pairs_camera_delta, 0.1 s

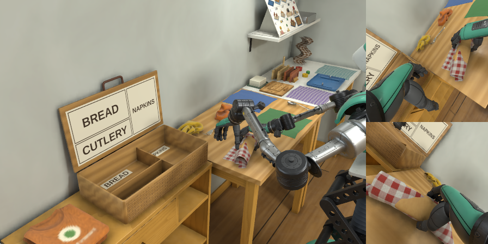R 312 104 1683, -33 77 55, -86 -48 16, 64, tips 15 4 125, 21 82 126, 4 83 126, -12 84 122, -27 87 110. L 196 82 1454, 5 92 39, 46 33 -82, 85, tips 15 3 125, 21 -97 125, 4 -97 126, -13 -98 121, -27 -95 107. Base. Camera 1712, 0 -89 -46

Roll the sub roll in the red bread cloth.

R: position x=+0 y=+0 z=+0 grip=-15 thumb thumb_x=+0 thumb_y=+4 thumb_z=+0 index index_x=+0 index_y=-5 index_z=+0 middle middle_x=+0 middle_y=-6 middle_z=+0 ring ring_x=+0 ring_y=-5 ring_z=+0 little little_x=+0 little_y=+3 little_z=-1 | L: position x=+0 y=+0 z=+0 grip=+1 thumb thumb_x=+0 thumb_y=+0 thumb_z=+0 index index_x=+0 index_y=-1 index_z=+0 middle middle_x=+0 middle_y=-1 middle_z=+0 ring ring_x=+0 ring_y=-1 ring_z=+0 little little_x=+0 little_y=-2 little_z=-1 | base forward=+0 left=+0 turn_left=+0.0
